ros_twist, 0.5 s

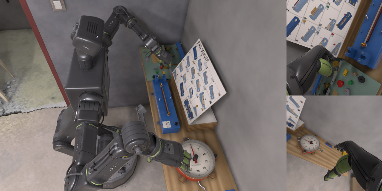R 342 -477 429, 0 0 -100, 100 0 0, 96, tips 15 -12 123, 21 106 124, 4 106 125, -13 107 122, -28 104 102. L 456 271 125, 12 23 -97, -91 42 -1, 8, tips 15 -31 124, 15 -64 125, 6 -45 62, -10 -42 56, -22 -42 51. Base. Camera 233 -730 1095, 5 62 -79, 100 -5 3

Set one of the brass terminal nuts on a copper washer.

right_twist: {linear: {x: 0.001, y: -0.001, z: -0.001}, angular: {x: 0.00, y: 0.00, z: 0.00}}
right_gripper: {position: 0.096}
right_thumb: {thumb_x: 0.000, thumb_y: 0.000, thumb_z: 0.000}
right_index: {index_x: 0.000, index_y: 0.000, index_z: 0.000}
right_middle: {middle_x: 0.000, middle_y: 0.000, middle_z: 0.000}
right_ring: {ring_x: 0.000, ring_y: 0.000, ring_z: 0.000}
right_little: {little_x: 0.000, little_y: 0.000, little_z: 0.000}
left_twist: {linear: {x: -0.044, y: -0.148, z: 0.022}, angular: {x: -0.01, y: -0.01, z: 0.70}}
left_gripper: {position: 0.000}
left_thumb: {thumb_x: 0.000, thumb_y: 0.000, thumb_z: 0.000}
left_index: {index_x: 0.000, index_y: 0.000, index_z: 0.000}
left_middle: {middle_x: 0.000, middle_y: 0.000, middle_z: 0.000}
left_ring: {ring_x: 0.000, ring_y: 0.000, ring_z: 0.000}
left_little: {little_x: 0.000, little_y: 0.000, little_z: 0.000}
cmd_vel: {linear: {x: 0.000, y: 0.000}, angular: {z: 0.000}}
